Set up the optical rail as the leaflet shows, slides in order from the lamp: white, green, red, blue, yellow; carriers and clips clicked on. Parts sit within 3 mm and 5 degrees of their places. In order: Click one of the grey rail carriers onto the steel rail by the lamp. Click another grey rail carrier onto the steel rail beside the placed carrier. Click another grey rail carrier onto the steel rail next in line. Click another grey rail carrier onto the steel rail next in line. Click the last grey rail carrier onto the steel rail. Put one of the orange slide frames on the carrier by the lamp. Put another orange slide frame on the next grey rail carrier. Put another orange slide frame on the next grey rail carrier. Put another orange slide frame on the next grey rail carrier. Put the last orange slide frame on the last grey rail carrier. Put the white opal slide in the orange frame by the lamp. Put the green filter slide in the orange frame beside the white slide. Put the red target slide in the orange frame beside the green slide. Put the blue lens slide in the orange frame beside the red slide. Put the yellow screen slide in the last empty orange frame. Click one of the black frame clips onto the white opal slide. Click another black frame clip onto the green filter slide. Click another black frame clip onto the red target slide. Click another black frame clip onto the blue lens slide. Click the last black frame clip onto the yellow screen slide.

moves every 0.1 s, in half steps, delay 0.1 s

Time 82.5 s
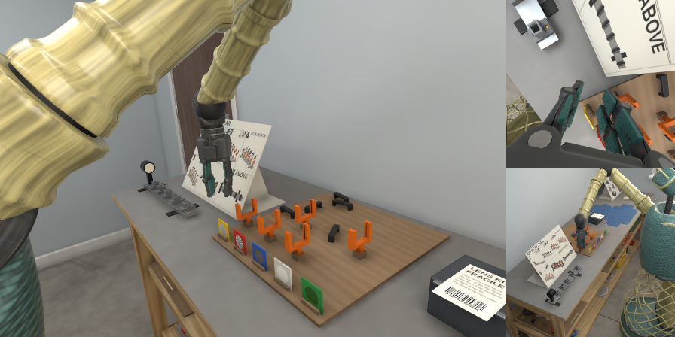C517 R475572453500600500598500478036e522449361

R557494451499538498500e516488440
R556494452499538498500e514490439
R556494452499536498500e514492439
R556494452499536498500
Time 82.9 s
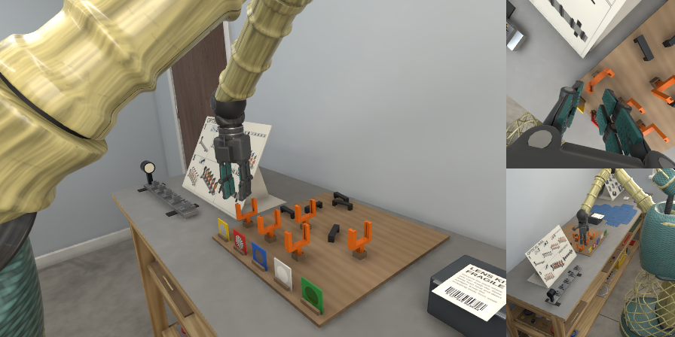C517 R488571442500600501587501451036e526447347

R554498453497538499500
R552500454497538499500e509496447
R544500464499536498500
R534504471500536500500
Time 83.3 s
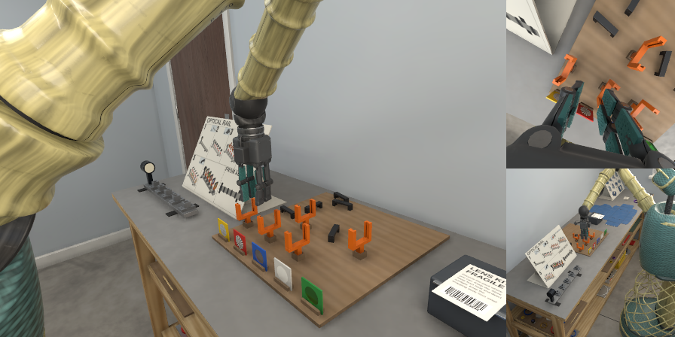C517 R500571431500600500570500428036e528446335

R521506481499528498500
R510506490499518498500
hold
hold
